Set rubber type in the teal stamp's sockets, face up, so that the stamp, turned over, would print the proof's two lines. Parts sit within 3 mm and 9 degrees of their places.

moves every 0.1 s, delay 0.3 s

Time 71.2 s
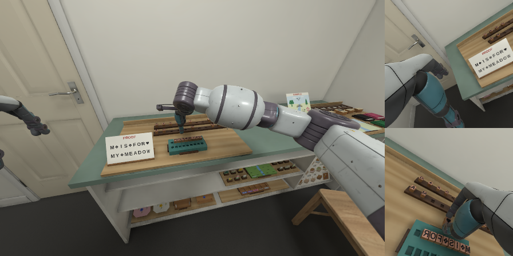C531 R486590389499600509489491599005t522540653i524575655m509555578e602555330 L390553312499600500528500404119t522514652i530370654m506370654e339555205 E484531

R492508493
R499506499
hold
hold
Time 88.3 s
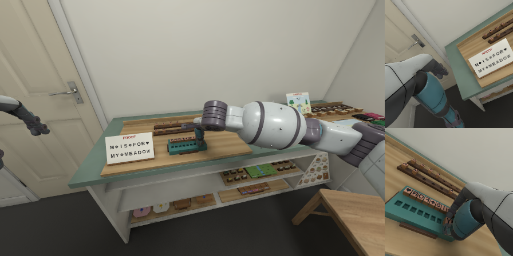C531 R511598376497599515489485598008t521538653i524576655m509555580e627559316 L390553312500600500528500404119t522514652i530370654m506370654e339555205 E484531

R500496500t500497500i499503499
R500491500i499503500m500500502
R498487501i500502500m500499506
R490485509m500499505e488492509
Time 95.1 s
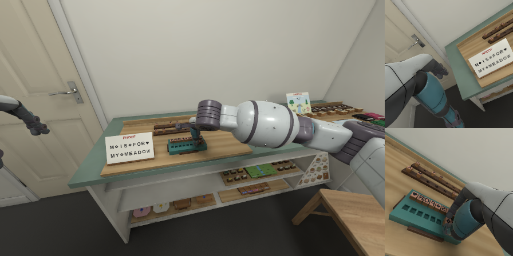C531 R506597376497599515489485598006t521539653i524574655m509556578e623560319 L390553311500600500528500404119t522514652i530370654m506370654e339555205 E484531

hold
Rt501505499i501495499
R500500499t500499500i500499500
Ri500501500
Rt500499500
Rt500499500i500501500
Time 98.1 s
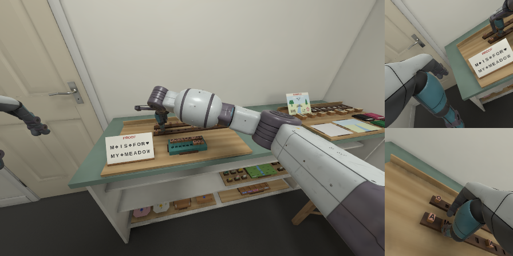C531 R460600409499600508489492599013t522535653i523581655m508554593e571560337 L390553312499600500528500404119t522514652i530370654m506370654e338555205 E484531

hold
hold
hold
Rt500502500i500496500
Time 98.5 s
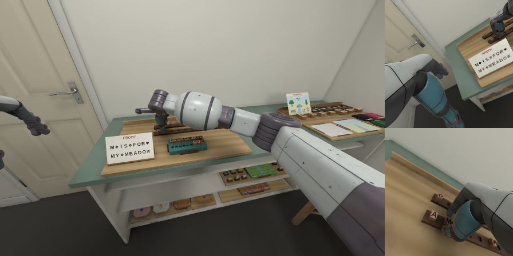C531 R460601409499600509489491599013t522535653i523581655m508554593e571560337 L390553312500600500528500404119t522514652i530370654m506370654e339555205 E484531

Rt500504500i501494500
hold
Rt500503501i501494500
Rt500499500i500498499
Rt500503499i500495498m500500499
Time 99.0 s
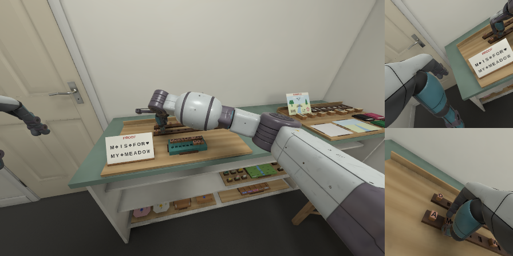C531 R460601409499600509489491599007t522538653i524577655m508554593e571561337 L390553312500600500528500404119t522514652i530370654m506370654e339555205 E484531

Rt501508497i501492497m500500496
Rt501511497i501491498
R500498500m500500496
R500493500m500500496
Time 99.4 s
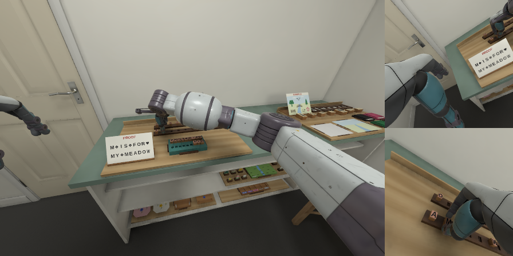C531 R460601409499600509489491599006t522538653i524574654m508555591e571561337 L390553312500600500528500404119t522514652i530370654m506370654e339555205 E484531

R503486497i502491497m500500496
R508477493501500500500m500500496e512488500
R519474485m500500496e525487498
R530476475502500500500e537490495
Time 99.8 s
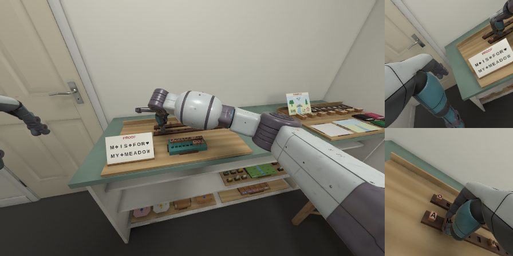C531 R460600409499600509489491599005t522539653i524574655m508555587e571560337 L390553312500600500528500404119t522514652i530370654m506370654e339555205 E484531

R539484467m500500496e547496491
R543490464501500501500e548497489
R544495463
R543499463500500500500m500501498
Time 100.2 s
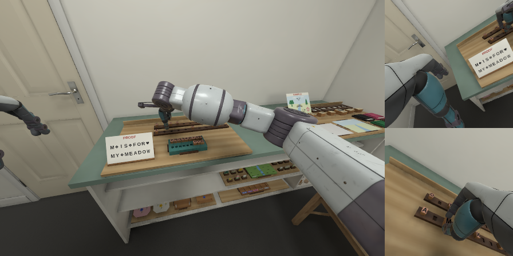C531 R471589400499599512489488599005t522539653i525574655m509555582e585555336 L390553312500600500528500404119t522514652i530370654m506370654e339555205 E484531

R543502464500500500500
R542507464501500500500e547502479
R537510469e541502480
R528512476500500500500e529502484
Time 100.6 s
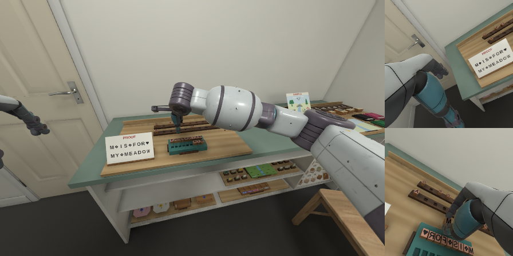C531 R489588385497599514489486598006t522539653i525574655m509556579e605556329 L390553312500600500528500404119t522514652i530370654m506370654e339555205 E484531

R516513485
R507511494
R502507499500500499500
hold
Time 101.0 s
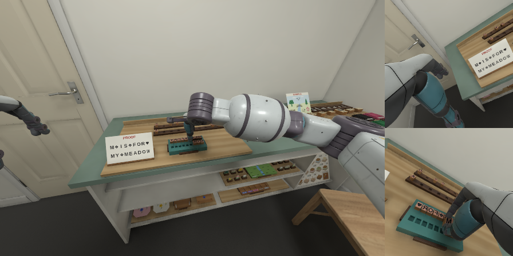C531 R500592375497599516489484598006t522539653i525574655m509556578e617557323 L390553312500600500528500404119t522514652i530370654m506370654e338555205 E484531

hold
hold
R500503500
R500506500
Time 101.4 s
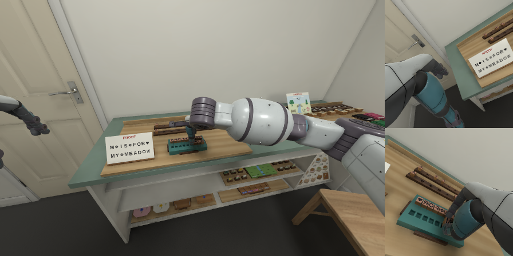C531 R501594374498599516489484598006t522539653i525574655m509556578e619558322 L390553312500600500528500404119t522514652i530370654m506370654e339555205 E484531

R500508500
R500506500
R500505500
R500504500
R500503500
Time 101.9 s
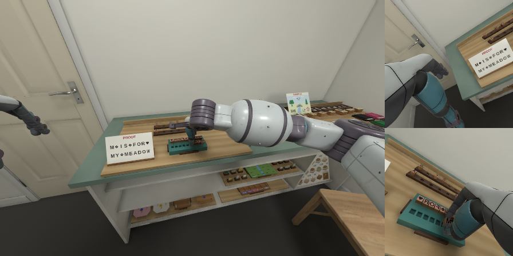C531 R501596374498599516489484598006t522539653i525574655m509556578e619559322 L390553312500600500528500404119t522514652i530370654m506370654e339555205 E484531

hold
hold
hold
R500502501
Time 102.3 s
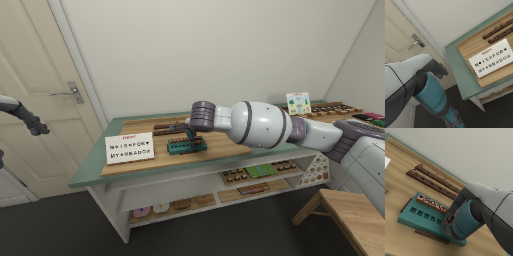C531 R501597375498599516489484598006t522539653i525575655m509556578e619560322 L390553312500600500528500404119t522514652i530370654m506370654e338555205 E484531

hold
Rt502509498
hold
hold
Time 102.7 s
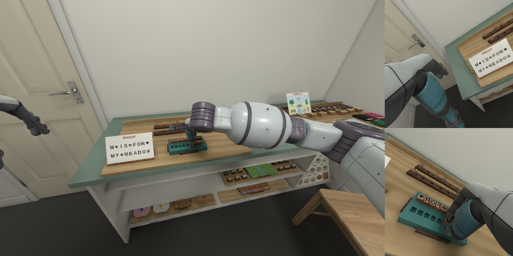C531 R501598375498599516489484598006t522539653i525575655m509556578e619560321 L390553312500600500528500404119t522514652i530370654m506370654e339555205 E484531

R500500499t501505499i500495499
Rt499500500i500499500
Ri500501500
Rt500499500
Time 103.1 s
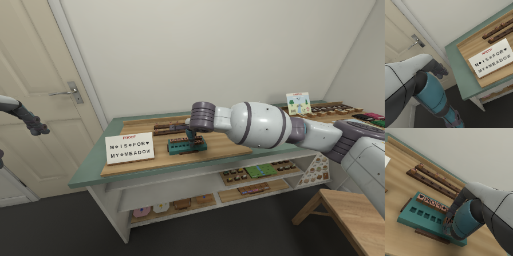C531 R501598375498599516489484598006t522539653i525574655m509556578e619560321 L390553312500600500528500404119t522514652i530370654m506370654e339555205 E484531

Rt500499500i500501500
R500499500t500498500i500501500
R500498500t500497500i500503500
R500495500
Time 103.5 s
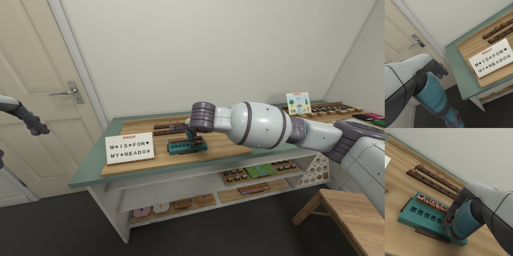C531 R501598374498599516489484598008t522538653i524576655m509556578e619560321 L390553312500600500528500404119t522514652i530370654m506370654e339555205 E484531

R500491500t500499500i499503500m500499505
R501487501i499502500m500498509
R507486510499500500500i499502500m500499510
R514488521m500500505e509491496
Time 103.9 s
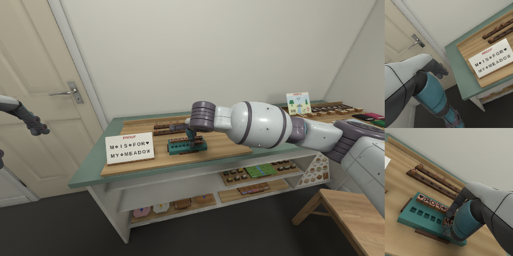C531 R501597374498599516489484598012t521535653i524579655m509556578e619560321 L390553312500600500528500404119t522514652i530370654m506370654e339555205 E484531

R521491532498500500500m500501504e512490494
R525494538e512493493
R528497542499500500500m500500503e511497493
R528499542499500500500m500500503e510497494
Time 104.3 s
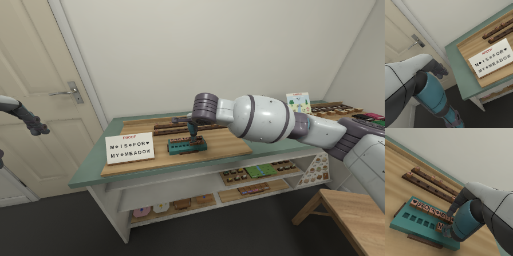C531 R504592378498599515489485598013t521535653i523581655m509554588e621557321 L390553312500600500528500404119t522514652i530370654m506370654e339555205 E484531

R528501542e508497495
R528501542499500500500
R528502542
R527504541499500500500
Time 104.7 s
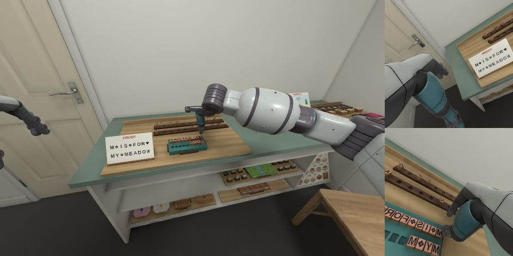C531 R515590395498599512489488599013t521535653i523581655m509554591e625555319 L390553312499600500528500404119t522514652i530370654m506370654e338555205 E484531

R526506540
R524507537500501499500e497500502
R520508530500501499500e497499502
R514510521500500500500e497501502
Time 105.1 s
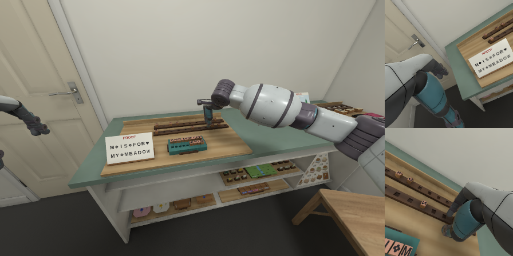C531 R528591414498600510488490599013t521535653i523581655m509555593e626555318 L390553312499600500528500404119t522514652i530370654m506370654e338555205 E484531

R507514510e500503500
R502516503500500500500e500507499
R500515500e500506499
R500513500
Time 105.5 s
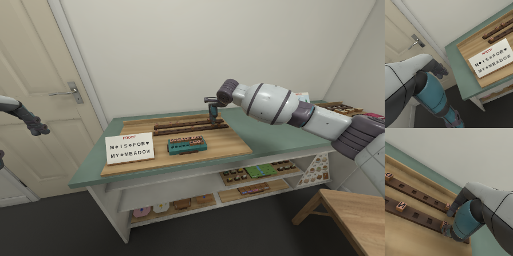C531 R535595425499600508489491599013t521535653i523581655m509555593e625556319 L390553312499600500528500404119t522514652i530370654m506370654e339555205 E484531

R500509500
R500504500
hold
hold
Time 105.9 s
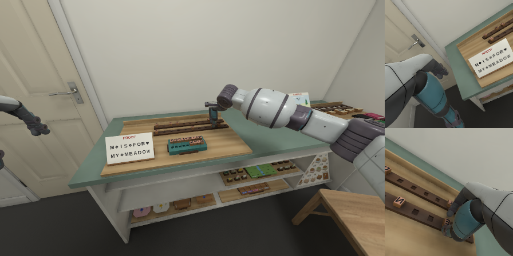C531 R535600425499600508489492599013t521535653i523581655m509555593e625557318 L390553312500600500528500404119t522514652i530370654m506370654e339555205 E484531

Rt500501500i500498500
Rt500504500i500495500
Ri500495500
Rt500504500i501494500
Rt500504500i501494500
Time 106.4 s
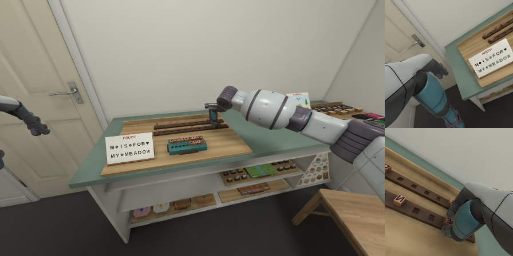C531 R535601425499600509489491599012t521535653i523581655m509555593e625558318 L390553312500600500528500404119t522514652i530370654m506370654e339555205 E484531

Rt500501500i500497499
Rt500505499i500494498m500500498
Rt501509497i502491496m500499496
R500499500t501510497i502491497
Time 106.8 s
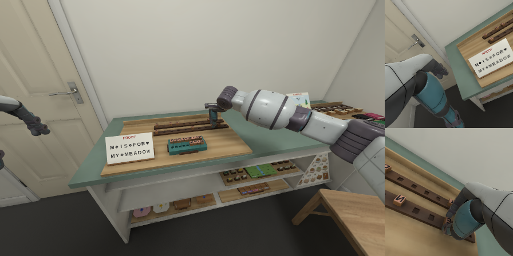C531 R535601426499600509489491599007t522538653i524576656m509555593e625558318 L390553312500600500528500404119t522514652i530370654m506370654e339555205 E484531

R500495500t501511497i502490497m500500496
R499490499m500500496
R495483494501500500500m500500496
R490477486m500500496
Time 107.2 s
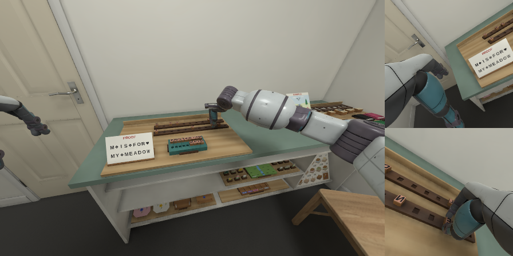C531 R535601425499600509489491599005t522539653i524574654m509554589e625558318 L390553312500600500528500404119t522514652i530370654m506370654e339555205 E484531

R481476474501500500500
R473480464501500500500m500500496e502491500
R468487458501500500500
R467491456501500500500m500500497
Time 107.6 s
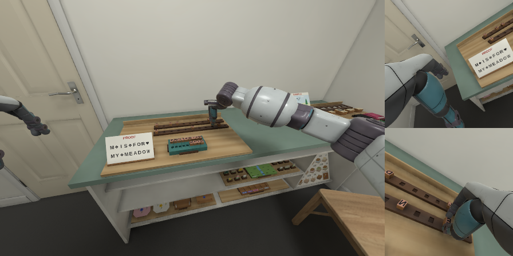C531 R533595423499600509489490599005t522539653i524575655m509554585e625556318 L390553312500600500528500404119t522514652i530370654m506370654e338555205 E484531

R466496456m500501498
R466499455501500501500
R466501455e491501506
R466503455e488500508
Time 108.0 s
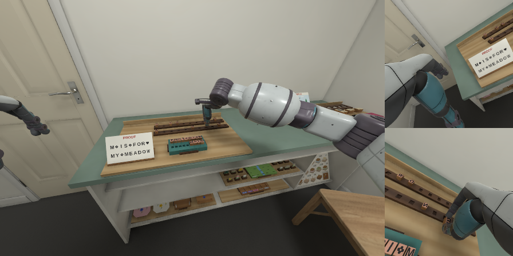C531 R520588405498599512489488599005t522539653i524575655m509554580e624554319 L390553312500600500528500404119t522514652i530370654m506370654e339555205 E484531

R467505457500500500500e483502510
R469508459501500500500e482506510
R475510467
R483512477501499500500
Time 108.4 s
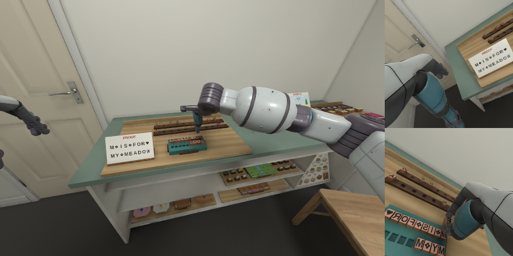C531 R508588388497599514489486598005t522539653i524575655m509555579e621555321 L390553312500600500528500404119t522514652i530370654m506370654e338555205 E484531

R491511489
R497509496
R500504500499500500500
Rt502511497m500501499
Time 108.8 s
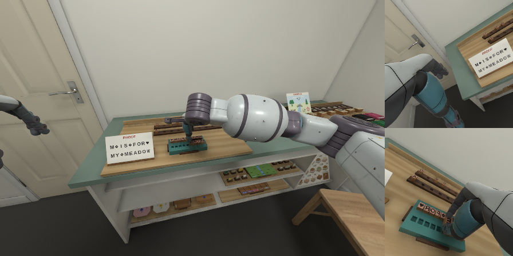C531 R497592375497599516489484598005t522539653i524575655m509555579e615558324 L390553311500600500528500404119t522514652i530370654m506370654e339555205 E484531

hold
hold
R500503500
R500506500
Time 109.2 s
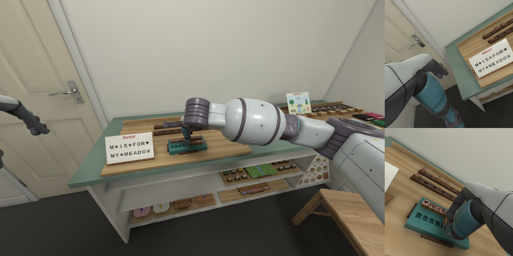C531 R497594374497599515489485598005t522539653i524575655m509555579e615559324 L390553311500600500528500404119t522514652i530370654m506370654e339555205 E484531

R500507500
R500506500
R500505499
R500505499
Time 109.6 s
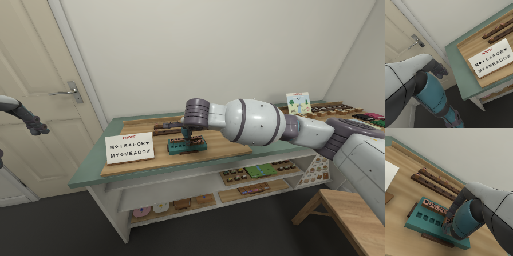C531 R497595374497599515489485598006t522539653i524575655m509556579e615559324 L390553311500600500528500404119t522514652i530370654m506370654e339555205 E484531

hold
hold
hold
Rt502508498i501493498
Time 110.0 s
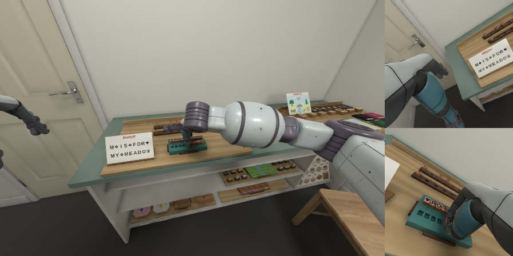C531 R497598373497599515489485598006t522540653i524575655m509556579e615561324 L390553311500600500528500404119t522514652i530370654m506370654e339555205 E484531

R500500499t500503499i500497499
Rt500499500i500501500
hold
Rt500499500
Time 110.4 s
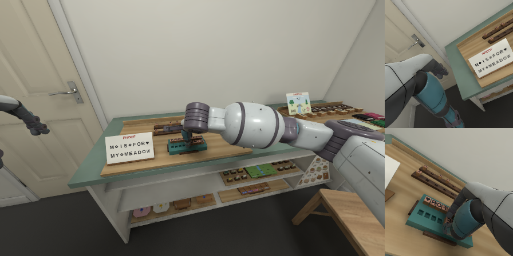C531 R497598373497599515489485598006t522539653i524575655m509556579e615561324 L390553311500600500528500404119t522514652i530370654m506370654e339555205 E484531

R500499500t500499500i500501500
R500498500t500497500i500503500
R500495500t500496500
R500491500t500498500i499503500m500499502e500493501
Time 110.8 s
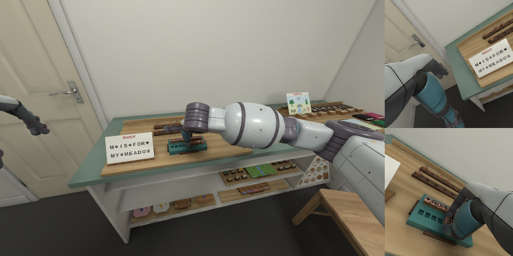C531 R497598373497599515489485598008t522538653i524577655m509556579e615561324 L390553311500600500528500404119t522514652i530370654m506370654e339555205 E484531

R499487502m500499506e498491502
R489486509m500498509e486491508
R476487517499500500500m500497506
R463490525498500499500i500501500m500500506
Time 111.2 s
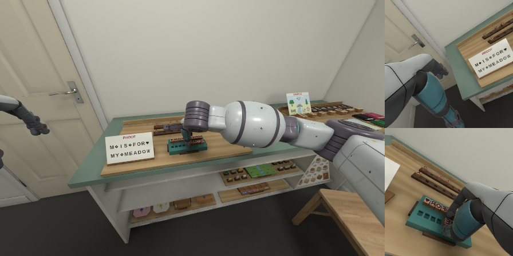C531 R497595373497599515489484598013t522535653i524580655m509556580e615559324 L390553312500600500528500404119t522514652i530370654m506370654e339555205 E484531

R457494530m500501506
R454497532499500500500e451497518
R455499533499500500500e451496516
R455500533e450496514
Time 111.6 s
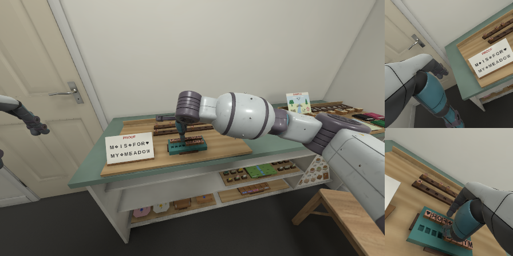C531 R486590381498599513489487598012t522535653i523581655m509553588e600557331 L390553311499600500528500404119t522514652i530370654m506370654e338555205 E484531

R454503533500500500500e450499511
R455504532500500500500e449498509
R458507530500500500500e452500506
R466510524500500500500e462503503
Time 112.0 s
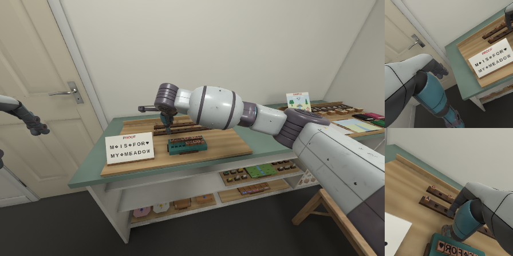C531 R467590394499599511489489599013t522535653i523582655m509555592e579555337 L390553311499600500528500404119t522514652i530370654m506370654e338555205 E484531

R475512518500500500500e471504501
R488515510e485506500
R496516504e497508499
R501517501e502509499
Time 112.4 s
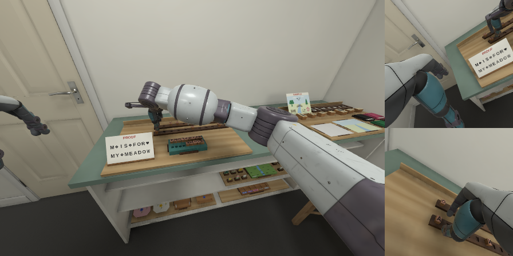C531 R451593405499600509489491599013t522535653i523582655m509555592e562556338 L390553312499600500528500404119t522514652i530370654m506370654e339555205 E484531

R501514500500500501500
R500509500
hold
hold
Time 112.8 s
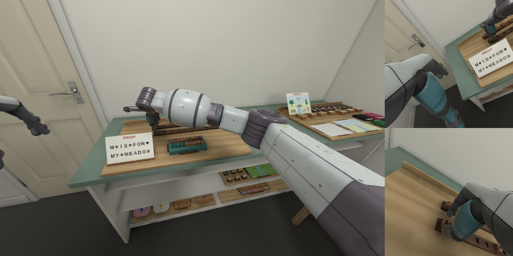C531 R449600407499600509489491599013t522535653i523582655m509555592e561559338 L390553312499600500528500404119t522514652i530370654m506370654e338555205 E484531

hold
Rt500502500i500496500
Rt500504500i500495500
Ri500495500
Rt500503500i501494500
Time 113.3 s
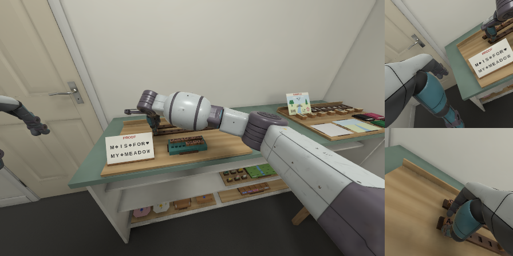C531 R449601407499600509489491599013t522535653i523582655m509555592e561560338 L390553312500600500528500404119t522514652i530370654m506370654e339555205 E484531

Rt500503500i501494500
Rt500501500i501497499
Rt500506499i500495498m500500498
Rt501510497i501491497m500499496
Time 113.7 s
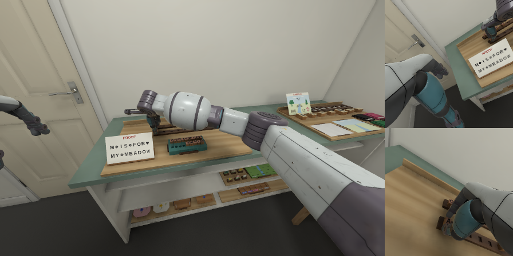C531 R449601407499600509489491599007t522538653i524576655m509555592e561560338 L390553312500600500528500404119t522514652i530370654m506370654e339555205 E484531

R500498500i501491497
R500494500t501511497i502490497m500500496
R503487498m500500496
R506480494501500500500m500500496
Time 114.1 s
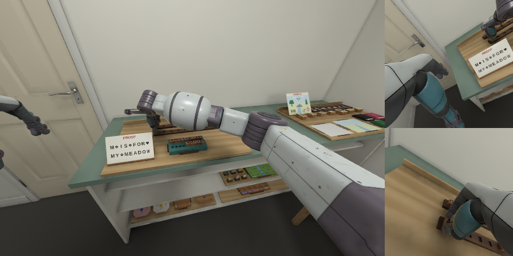C531 R449601407499600508489491599005t522539653i524575655m509554590e561560338 L390553312500600500528500404119t522514652i530370654m506370654e339555205 E484531

R514477488m500500496
R524478480501500500500e529490499
R533483475501500500500m500500496e539492497
R537487471501500500500e543496495
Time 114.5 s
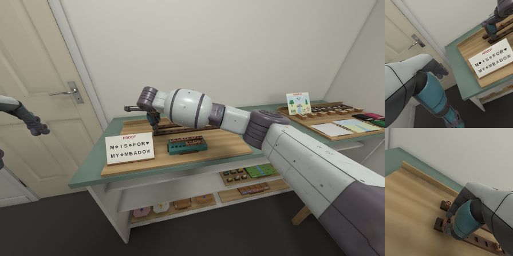C531 R451595406499600510489490599005t522539653i524574655m509554585e565557338 L390553312500600500528500404119t522514652i530370654m506370654e339555205 E484531

R539493469501500500500i501490497m500501497e543500493
R539497469e543501491
R539500469500500500500e543502489
R538502469500500500500e541502488
